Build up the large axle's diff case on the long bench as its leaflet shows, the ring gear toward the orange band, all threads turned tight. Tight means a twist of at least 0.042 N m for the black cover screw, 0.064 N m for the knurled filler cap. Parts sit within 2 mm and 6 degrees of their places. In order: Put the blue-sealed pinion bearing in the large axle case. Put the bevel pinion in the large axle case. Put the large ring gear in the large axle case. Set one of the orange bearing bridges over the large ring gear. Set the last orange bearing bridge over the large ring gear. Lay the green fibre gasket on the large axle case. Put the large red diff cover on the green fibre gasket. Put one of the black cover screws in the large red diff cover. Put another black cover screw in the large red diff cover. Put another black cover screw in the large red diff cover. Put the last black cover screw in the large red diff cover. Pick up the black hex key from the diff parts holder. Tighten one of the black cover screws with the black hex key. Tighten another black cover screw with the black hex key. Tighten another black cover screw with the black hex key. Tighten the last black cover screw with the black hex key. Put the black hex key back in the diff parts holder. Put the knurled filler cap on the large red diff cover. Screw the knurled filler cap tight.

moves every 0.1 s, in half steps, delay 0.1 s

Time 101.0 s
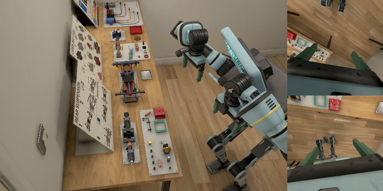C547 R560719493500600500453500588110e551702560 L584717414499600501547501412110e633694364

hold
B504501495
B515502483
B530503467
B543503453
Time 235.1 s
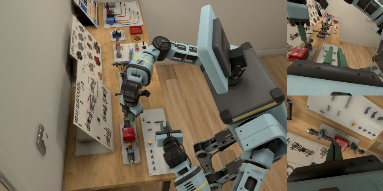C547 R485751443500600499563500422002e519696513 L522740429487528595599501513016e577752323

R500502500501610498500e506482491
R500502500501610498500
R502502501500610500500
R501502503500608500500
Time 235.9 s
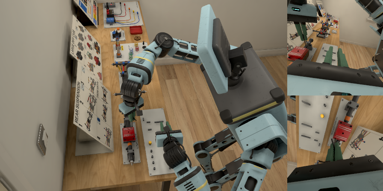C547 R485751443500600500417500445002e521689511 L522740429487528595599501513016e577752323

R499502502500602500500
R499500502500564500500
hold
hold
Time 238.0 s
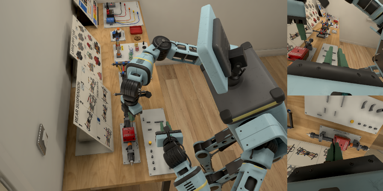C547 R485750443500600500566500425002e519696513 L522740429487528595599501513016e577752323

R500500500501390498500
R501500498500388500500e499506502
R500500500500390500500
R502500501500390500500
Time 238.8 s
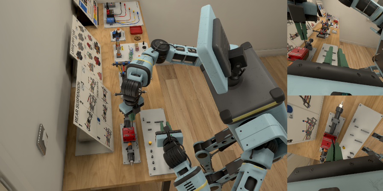C547 R486750443500600499568500573002e518701513 L522740429487528595599501513016e577752323

R500500500500390500500
R500500500500390500500e499504502
R499502502500390500500
R500502500501398498500
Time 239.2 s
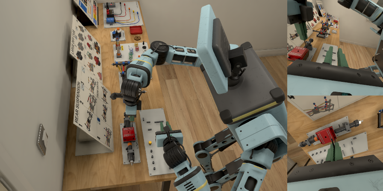C547 R486750443500600500491500600002e517703513 L522740429487528595599501513016e577752323

R500508500501436498500
R500510500500486500500
R500510500499542502500
R500510500500588500500
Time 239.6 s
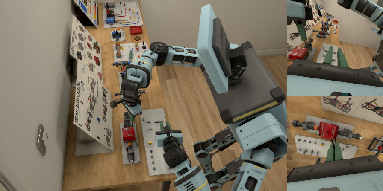C547 R486750443501600500447501585002e517704513 L522740429487528595599501513016e577751323

R500510500500608500500e502492501
R500508500500612500500e502490501
R499508502500612500500e502492501
R499508502501612498500e501492496
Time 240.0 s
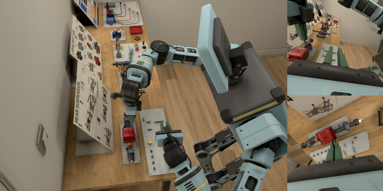C547 R486750443500600499517501599002e517702513 L522740429487528595599501513016e577751323

R499508502501612498500
R499508502500612500500
R501506503500612500500
R501506503501614498500
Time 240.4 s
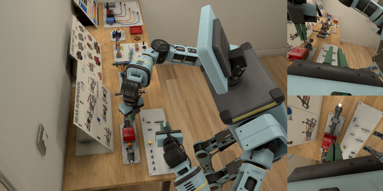C547 R485750443500600499584500554002e518700513 L522740429487528595599501513016e576752322

R499506502501614498500
R500504500500612500500e503484497
R500502500500610500500
R500502500500610500500
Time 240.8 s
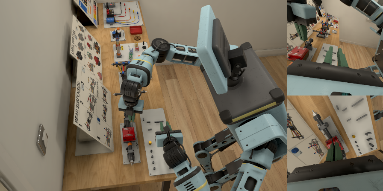C547 R485751443500600499596499473002e518698513 L522740429487528595599501513016e577752323

R500502500500610500500
R500502500500608500500
R502502501500608500500
R501502503500610500500e504482495
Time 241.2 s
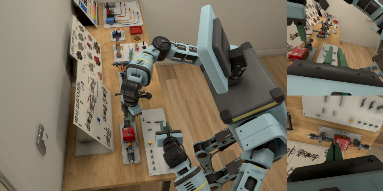C547 R485751443500600499545499411002e519696513 L522740429487528595599501513016e577752323

R499502502501610498500
R500502500501610498500
R502502501500610500500
R502502501500608500500
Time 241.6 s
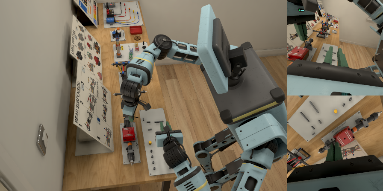C547 R485751443501600500464500407002e520693512 L522740429487528595599501513016e577752323

R499502502500610500500e509478495
R499502502500610500500
R499502502500610500500
R499502502500604500500
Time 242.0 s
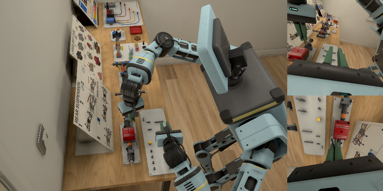C547 R485751443500600499407500463002e521688511 L522740429487528595599501513016e577752323

R499502502500564500500
R499502502502522501500
hold
hold
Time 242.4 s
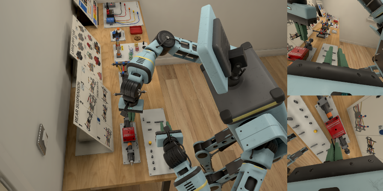C547 R485751443500600499401500512002e522686511 L522740429487528595599501513016e577752323

R499496502
R499492502503492499500
R500490500503454499500
R500492500500412500500
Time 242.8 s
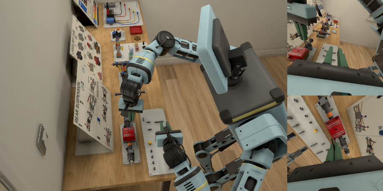C547 R485751443501600500400501506002e522686510 L522740429487528595599501513016e577752323

R500496500500394500500
R500502500500390500500
R500500500500390500500
R501500498500390500500
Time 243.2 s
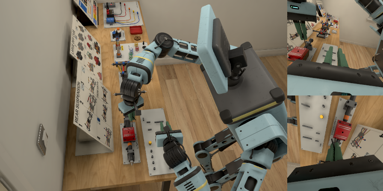C547 R485750444501600500426500433002e521690512 L522740429487528595599501513016e577752323

R500500500500390500500
R500502500500390500500e497510503
R500500500500390500500
R501500498502390501500
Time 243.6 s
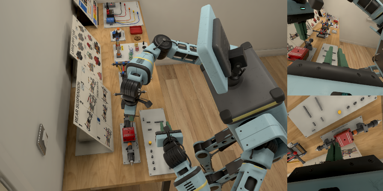C547 R485750444501600500500500400002e520693513 L522740429487528595599501513016e577752323

R501502498502390501500
R501500498501390498500
R500500500501390498500
R500500500500390500500
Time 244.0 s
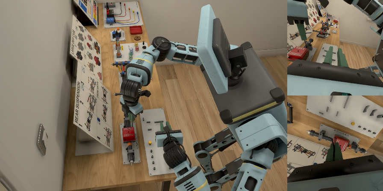C547 R485750443501600500574499433002e519696513 L522740429487528595599501513016e577752323

R500500500500390500500
R500500500501390498500
R500502500501390498500e499504497
R501500498500390500500
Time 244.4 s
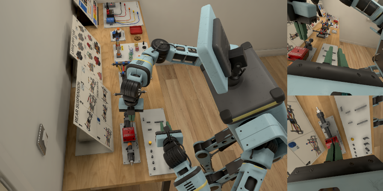C547 R485750443501600500600499509002e518700513 L522740429487528595599501513016e577752323

R502498501500390500500
R502500501500390500500
R500502500500390500500
R500500500501390498500
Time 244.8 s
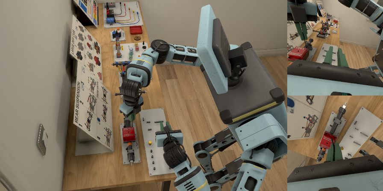C547 R486750443500600500560500580002e518701513 L522740429487528595599501513016e577752323

R499500502503392499500
R500500500500390500500
R500500500500390500500
R500500500500398500500
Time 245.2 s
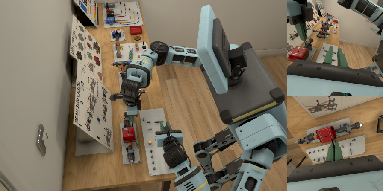C547 R486750443501600500481500598002e517703513 L522740429487528595599501513016e577752323

R500506500500438500500
R500512500500486500500
R500510500500542500500e498496499
R500510500500588500500e503488499
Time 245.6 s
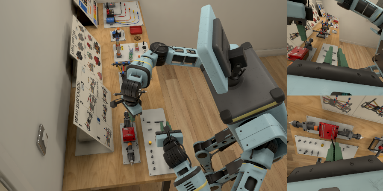C547 R486751443500600499451501587002e517705513 L522740429487528595599501513016e577752323

R500508500500608500500e500492496
R500508500501612498500e501498498
R499508502501612498500e501496498
R499508502500612500500e502492501
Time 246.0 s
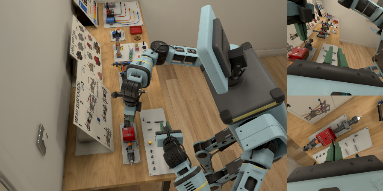C547 R485751443500600499527500596002e517703513 L522740429487528595599501513016e577752322

R501508503500612500500
R501506503500614500500
R500506500501614498500
R500506500501612498500
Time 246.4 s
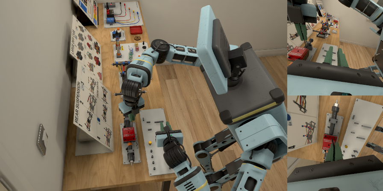C547 R485751443500600499590500545002e518701514 L522740429487528595599501513016e576752322

R500504500500610500500
R499504502500610500500
R499504502500612500500e501488496
R501504503501612498500
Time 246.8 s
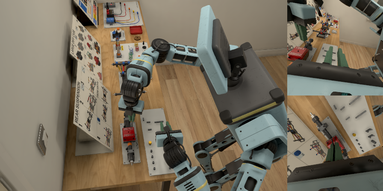C547 R485751443500600499594500465002e518700513 L522740429487528595599501513016e576752322

R502504501501612498500
R502504501501612498500
R502504501500610500500e504482495
R502504501500610500500
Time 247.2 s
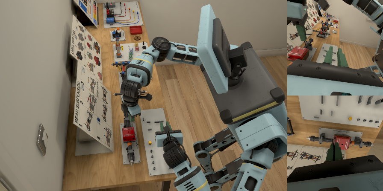C547 R485751443500600499536499407002e518697513 L522740429487528595599501513016e577752323

R502502501501610498500
R502502501501608498500
R502502501501610498500
R502502501500610500500
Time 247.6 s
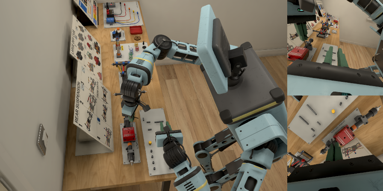C547 R485751443500600500455500411002e519694512 L522740429487528595599501513016e577752323

R502502501500610500500e507480494
R500502500500610500500
R499502502500610500500
R499502502500602500500
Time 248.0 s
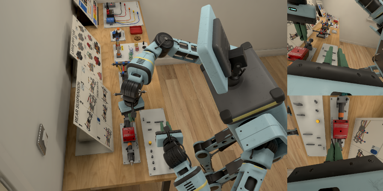C547 R485751443500600500404500473002e521690511 L522740429487528595599501513016e577752323

R499502502500564500500
R499502502500522500500
hold
hold
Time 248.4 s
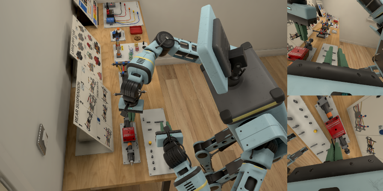C547 R485751443500600499401500512002e521688511 L522740429487528595599501513016e577752323

R499496502
R499492502503494499500
R500492500503456499500
R500492500500414500500
R500496500500396500500
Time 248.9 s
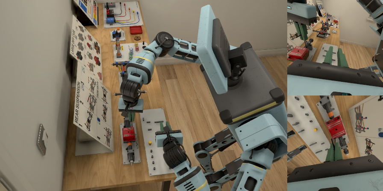C547 R485751443501600500400501498002e521688511 L522740429487528595599501513016e577752323

R500500500500392500500
R500502500500392500500e495512502
R500502500500400500500
R501508498500438500500
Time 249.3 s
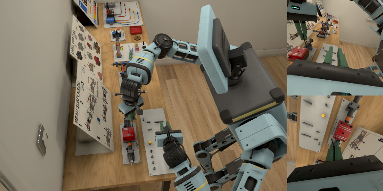C547 R485750444501600500432500427002e520692512 L522740429487528595599501513016e577752323

R500512500500484500500
R500508500500534500500
R500508500500572500500
R500508500500590500500
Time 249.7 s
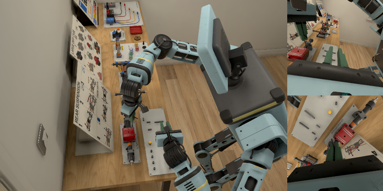C547 R485751444500600500445500417002e520693512 L522740429487528595599501513016e577752323

R500508500500590500500
R499508502500578500500e504486495
R499508502500566500500
R500508500500562500500
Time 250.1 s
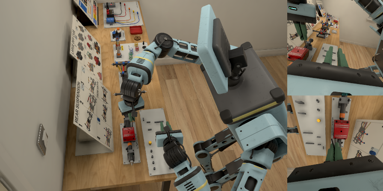C547 R485751443500600499406500465002e521690512 L522740429487528595599501513016e577752323

R500508500500556500500
R500506500500536500500
hold
R500506500
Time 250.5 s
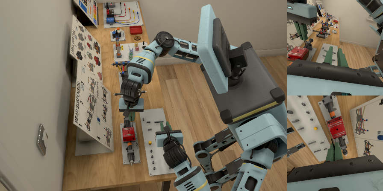C547 R485751444500600499400500501002e521688511 L522740429487528595599501513016e577752323

hold
hold
R500500500
R500496500501496498500
R500494500501458498500
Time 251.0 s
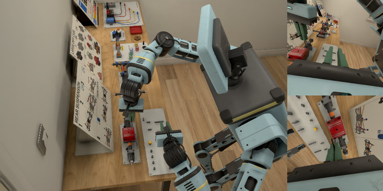C547 R485751444500600500400500502002e521688511 L522740429487528595599501513016e577752323

R500498500500414500500
R500500500500396500500
R500500500502392501500
R498500499502392501500
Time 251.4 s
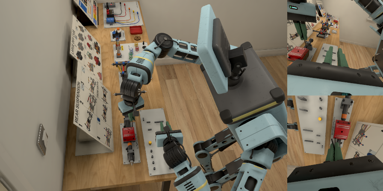C547 R485750444501600500418501443002e520691512 L522740429487528595599501513016e577752323

R501502498500400500500
R500506500500438500500
R500510500500482500500
R500510500500520500500
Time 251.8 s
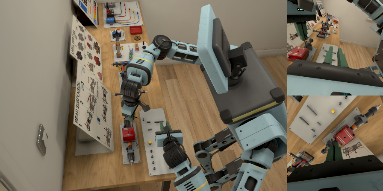C547 R485751444500600500463500407002e519694512 L522740429487528595599501513016e577752323

R500510500500542500500e503490497
R500508500500552500500
R500508500500554500500
R500508500500554500500
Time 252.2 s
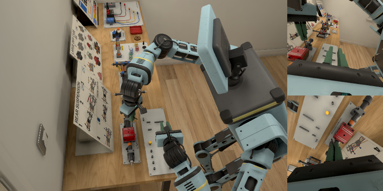C547 R485751443500600500437500422002e520692512 L522740429487528595599501513016e577752323

R500508500500554500500
R502506501501554498500
R502502501501554498500
R500502500500554500500
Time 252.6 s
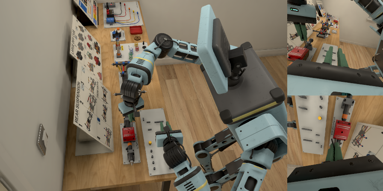C547 R485751443500600500412500452002e520691512 L522740429487528595599501513016e577752323

R500502500500554500500
R500502500500554500500
R499502502500554500500
R501502503500552500500
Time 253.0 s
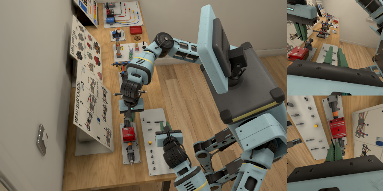C547 R485751443500600500400500491002e521689511 L522740429487528595599501513016e577752323

R502502501500548500500
R500502500500530500500
R500500500500484500500
hold
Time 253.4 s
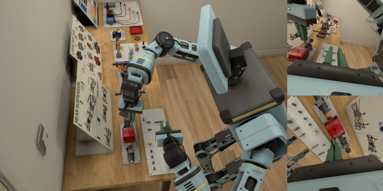C547 R485751443500600500401500517003e521688511 L522740429487528595599501513016e577752323

hold
hold
hold
R500492500500494500500
R500484500501482498500
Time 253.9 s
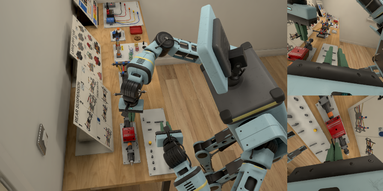C547 R485751443500600500400500507002e521688511 L522740429487528595599501513016e577752323

R498480499501448498500
R500482500500412500500
R500486500500396500500
R499484497500394500500
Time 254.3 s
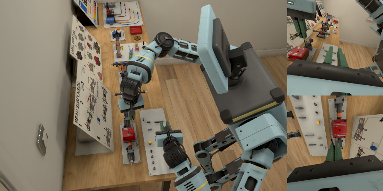C547 R485747444501600500408501460002e521689511 L522740429487528595599501513016e577752323

R495484491500394500500
R493488486500392500500
R492494482500392500500
R493498480500394500500
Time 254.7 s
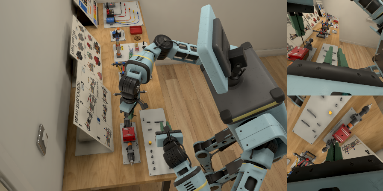C547 R484744442501600500465500406002e520692510 L522740429487528595599501513016e577752323

R493498480500394500500
R493498480500392500500
R490498481500392500500
R490500481500394500500e502504473
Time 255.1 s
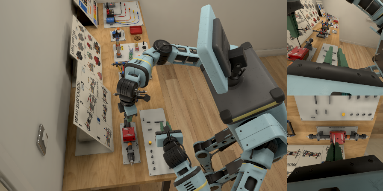C547 R482744437501600500544499410002e519695505 L522740429487528595599501513016e577752323

R492502482500394500500
R493498480499392502500
R492500482500392500500
R490500481500392500500
